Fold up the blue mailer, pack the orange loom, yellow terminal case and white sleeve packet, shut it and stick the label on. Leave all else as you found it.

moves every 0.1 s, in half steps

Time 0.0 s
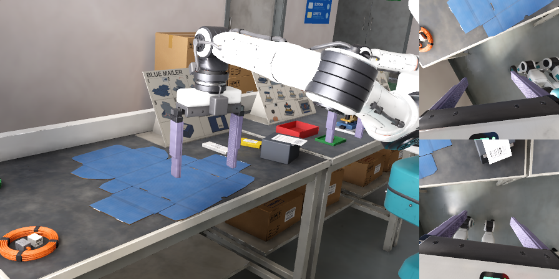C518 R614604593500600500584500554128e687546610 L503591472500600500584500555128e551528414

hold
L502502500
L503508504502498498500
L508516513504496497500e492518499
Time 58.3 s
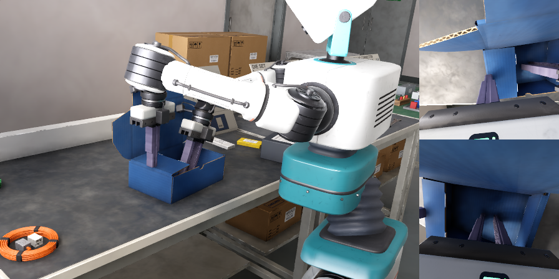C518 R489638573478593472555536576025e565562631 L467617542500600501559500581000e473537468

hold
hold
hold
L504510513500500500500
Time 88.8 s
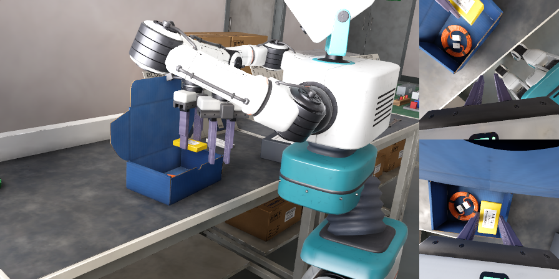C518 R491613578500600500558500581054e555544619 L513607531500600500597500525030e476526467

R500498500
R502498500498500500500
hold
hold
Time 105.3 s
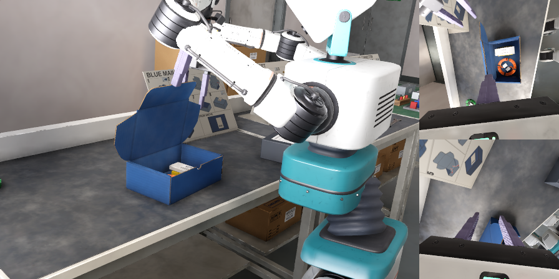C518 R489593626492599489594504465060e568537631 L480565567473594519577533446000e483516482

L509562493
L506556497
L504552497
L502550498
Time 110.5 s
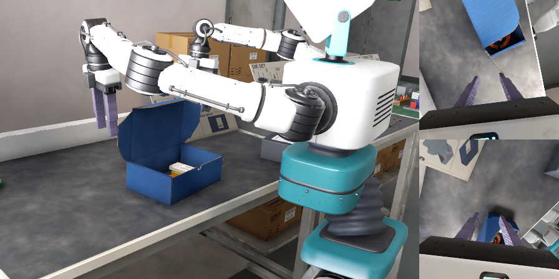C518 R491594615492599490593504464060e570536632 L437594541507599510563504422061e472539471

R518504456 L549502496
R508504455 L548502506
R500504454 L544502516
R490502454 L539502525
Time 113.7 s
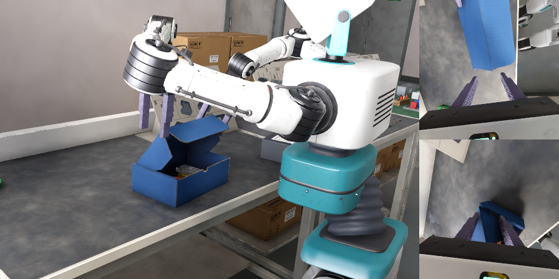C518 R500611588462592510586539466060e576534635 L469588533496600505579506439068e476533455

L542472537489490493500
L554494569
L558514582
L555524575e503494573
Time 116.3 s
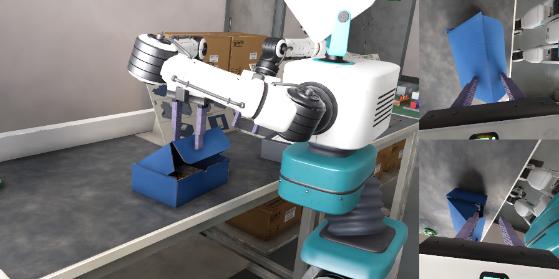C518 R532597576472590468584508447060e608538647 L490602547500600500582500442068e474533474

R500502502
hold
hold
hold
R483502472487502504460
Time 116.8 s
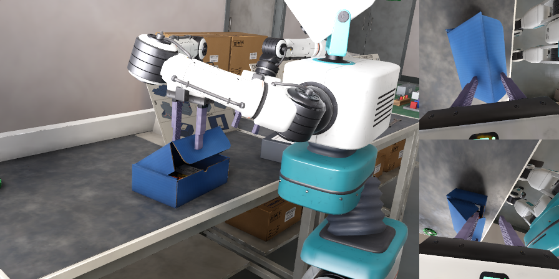C518 R532597576472590468584508447060e608539647 L490602547500600500582500442068e474533474

R469504442473506509460
R462506433469506508460
R462506435471504508460e470518498
R455512438483504506472
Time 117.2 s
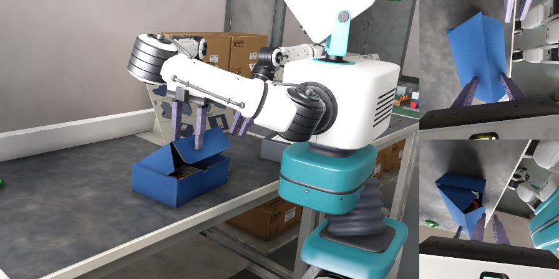C518 R524598563465580452582501443020e602543647 L490602547500600500582500442068e474533474

R451520443
R445528453
R446532465
R457528489501500504500
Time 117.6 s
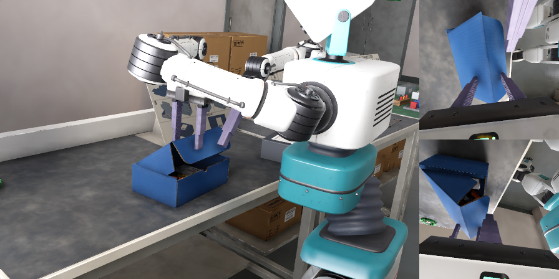C518 R513604552465579450581500442000e586544643 L490602547500600500582500442068e474533474

R468522510505500511500
R471518523510500517500
R471516523516500520500
R475512519519500523500 L504506497
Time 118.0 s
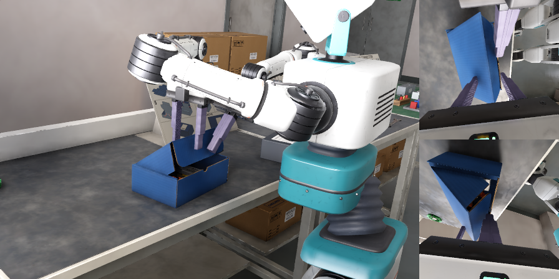C518 R507608555456578455581513443000e584546642 L490602547500600500582500443068e474533474

R484508512517502522500e498492498 L507510493
R498510504510502515500e498500498 L511520489
R509516493505500507500e496510500 L514528488
R516518488498500498500e494508497 L514532488
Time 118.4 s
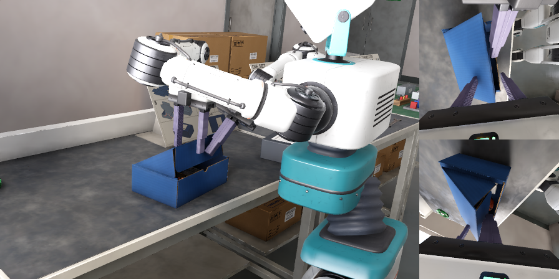C518 R506611556447576462578527444000e584546642 L492605546499600501582501443068e473535473

R522512487495500491500 L513532490498502498500
R541494495495500493500 L511530491
R557480509498500498500 L507526493497500496500
R557472531 L505520495497500496500
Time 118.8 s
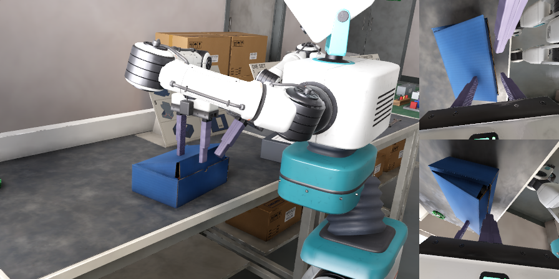C518 R514610555450577460579522443000e589546644 L494611544501600500581499442068e473537472

R546470550 L504518497497500496500
R541470558 L502512496
R537472555
R524482533
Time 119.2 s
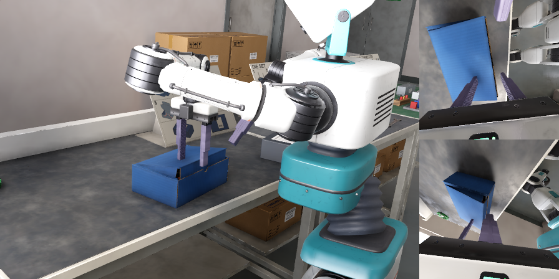C518 R524604567450577460579522443000e609544648 L495613544502600499581497442068e472539473

hold
hold
hold
R503500525507490493500e502486496 L502512498498498498500
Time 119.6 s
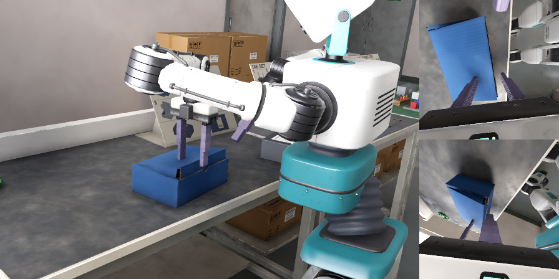C518 R525603568450577460579522443000e611544648 L495613544503600499581497442068e472539473

R504500545514482486500 L504524499497496496500
R504498551516478482500 L502530498497496496500
R506498551517476480500 L502528498497498496500
R508498551516478482500 L500522498
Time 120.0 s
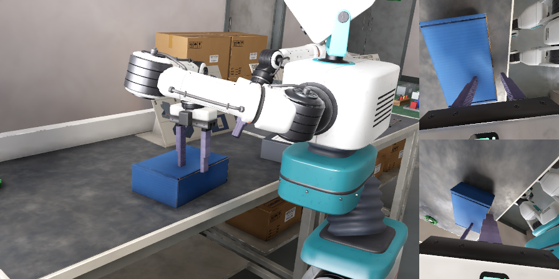C518 R526603579466586463590517459000e610541648 L495618543505600497582494444068e472542474

R506498547516480484500 L500516500
R502498529509486489500 L500512498
hold
R500502502
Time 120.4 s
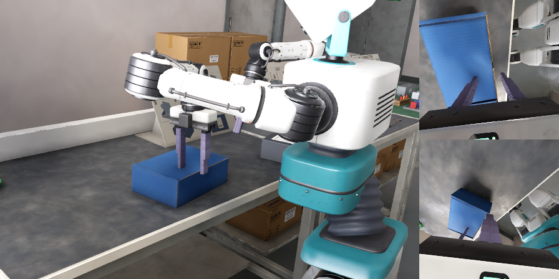C518 R527602585477591466595512470000e606540647 L495619543505600497583495444067e472542474

hold
R503500504502500502540 L500506500498500498460
R534492518499498512540 L498478502497494496460e502486500
R568482533493496521540 L496450503499486494460e505474495
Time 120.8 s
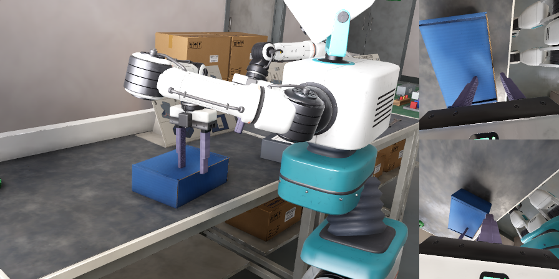C518 R530602587474590466594516471000e613541648 L495618543506600497583493445055e472541474

R586478537493496525540 L493452509501476492460
R586478537493494525540 L489476511501468492466
R584480537493494525540 L484492512501466490500
R586480539493494525523 L484494514501466490500
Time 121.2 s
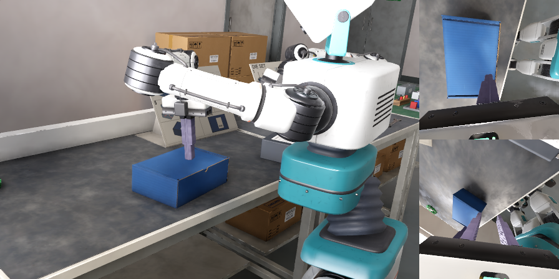C518 R548597596458581459590533472053e649553641 L493611546512599500593488465000e472539472

R586478539493492525500 L486492514501464490500
R586480539493492525500e607562401 L486492514501464492500
R586482541493494525500e585564398 L484494512501466492500
R583488545491494525500e562558407 L484494512501466492500e499496490
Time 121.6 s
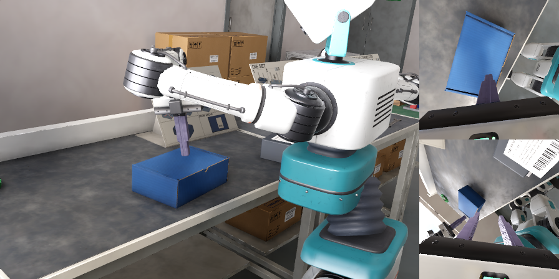C518 R567592605444568453583550474057e675567619 L489609549519598505598482490000e472540470

R574506556493492525500e537546426 L484494514503464490500
R562526564493492525500 L484494514503464490500
R556536568493494525500 L484494514501466490500
R556540569493494523500 L484492514501466492500
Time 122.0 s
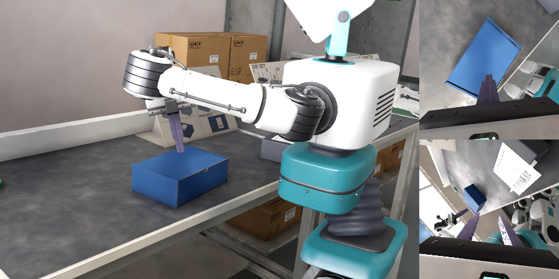C518 R582596618434553447572565474057e682575605 L486608551524596512595474517000e472540468

R556540571493494523500e492520503 L484492514501464492500
R554538571493494525500e484524516 L484494514503464490500
R554540571493494525500 L482494514503466490500
R552542567495494524500 L482494514501466492500
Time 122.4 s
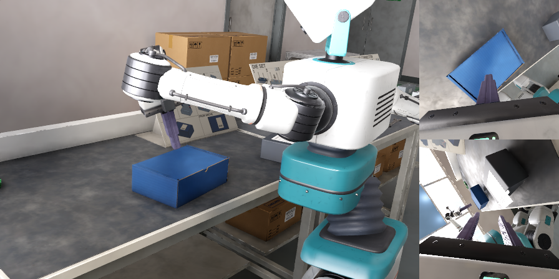C518 R594604634427535441559576473057e679580608 L482606554526594520585468541000e472541466

R532550548496494520500 L484492516501466492500
R511554528496496516500 L484492514501464490500
R500536512 L482492514503464490500e501496490
L482494514503466492500e503490490
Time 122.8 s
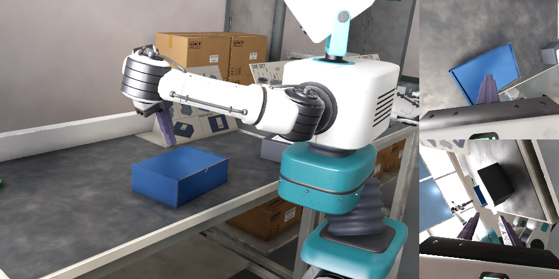C518 R598614641425523438550582472057e674582614 L478604558526592528569462562000e472541464

L482492514501466492500e501498494
L482494512501468492500e501498492
L489496507501480494500e501498494
hold
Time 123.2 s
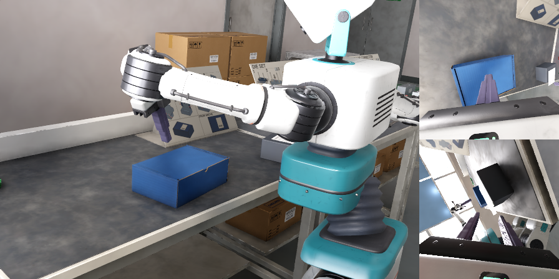C518 R598614641425524438550582472057e674582614 L475603560524591535551458575000e472540463

hold
hold
R487504488
R475508477
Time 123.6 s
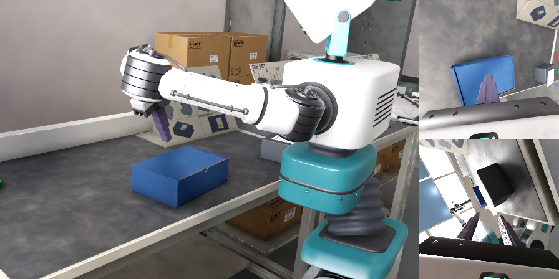C518 R596615639426525438550582472057e675582614 L475603560524591535551458575000e472540463

R469510472
R471510474e501514488
R476508481
R483504488
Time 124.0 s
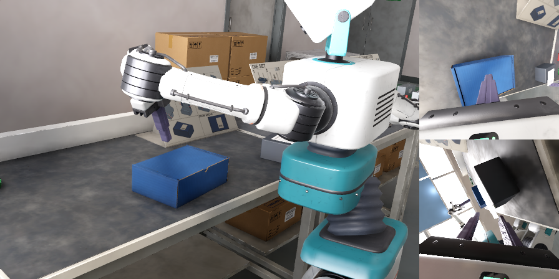C518 R590616634426525438550582472057e675584611 L475603560524591535551458575000e472540463

R491504493
hold
R500500500
hold
R500500500500500502460
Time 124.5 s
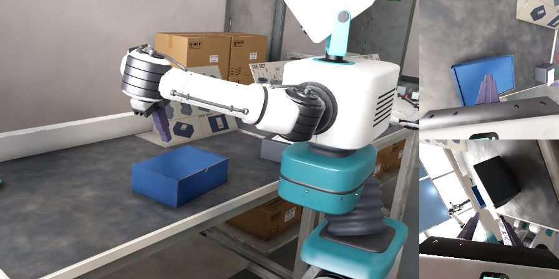C518 R589617633425524438550582472057e675584611 L475603560524591535551458575000e472540463

R500500500500500502460
R500500500500500500460
hold
R500500500500500500460
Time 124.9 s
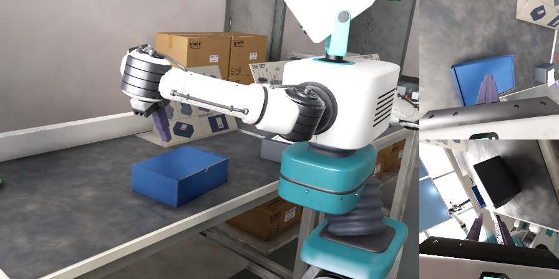C518 R589617633425524438550582472023e675584611 L475603560524591535551458575000e472540463

R500500500500500500466
hold
hold
hold
